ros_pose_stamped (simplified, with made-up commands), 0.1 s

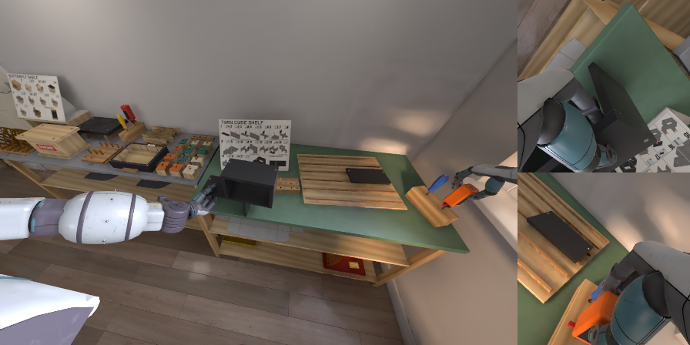R 714 -744 201, 1 0 -100, 95 33 1, 35, tips 21 28 153, 29 84 154, 6 84 154. L 604 310 121, 96 -27 0, 0 0 100, 10, tips 20 -37 155, 29 -67 153, 6 -67 154. Base. Camera 129 14 755, 70 12 -71, 17 -99 0
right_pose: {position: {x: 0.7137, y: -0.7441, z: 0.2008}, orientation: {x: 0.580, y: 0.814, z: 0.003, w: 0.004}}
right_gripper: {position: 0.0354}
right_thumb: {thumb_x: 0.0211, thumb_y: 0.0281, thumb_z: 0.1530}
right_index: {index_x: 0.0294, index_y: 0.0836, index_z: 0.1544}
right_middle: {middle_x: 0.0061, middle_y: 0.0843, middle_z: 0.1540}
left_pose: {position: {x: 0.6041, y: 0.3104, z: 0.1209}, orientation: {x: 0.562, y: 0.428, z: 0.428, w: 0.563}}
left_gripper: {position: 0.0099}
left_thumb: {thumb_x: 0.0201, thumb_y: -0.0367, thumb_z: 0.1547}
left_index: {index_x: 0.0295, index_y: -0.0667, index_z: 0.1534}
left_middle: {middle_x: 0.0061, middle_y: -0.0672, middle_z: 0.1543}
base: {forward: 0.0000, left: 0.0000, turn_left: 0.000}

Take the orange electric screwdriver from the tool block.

right_pose: {position: {x: 0.7139, y: -0.7440, z: 0.2019}, orientation: {x: 0.580, y: 0.814, z: 0.003, w: 0.004}}
right_gripper: {position: 0.0204}
right_thumb: {thumb_x: 0.0254, thumb_y: 0.0692, thumb_z: 0.1380}
right_index: {index_x: 0.0294, index_y: 0.0546, index_z: 0.1444}
right_middle: {middle_x: 0.0061, middle_y: 0.0703, middle_z: 0.1490}
left_pose: {position: {x: 0.6042, y: 0.3104, z: 0.1203}, orientation: {x: 0.563, y: 0.428, z: 0.428, w: 0.563}}
left_gripper: {position: 0.0000}
left_thumb: {thumb_x: 0.0221, thumb_y: -0.0559, thumb_z: 0.1498}
left_index: {index_x: 0.0294, index_y: -0.0577, index_z: 0.1499}
left_middle: {middle_x: 0.0066, middle_y: -0.0627, middle_z: 0.1521}
base: {forward: 0.0002, left: -0.0001, turn_left: 0.000}
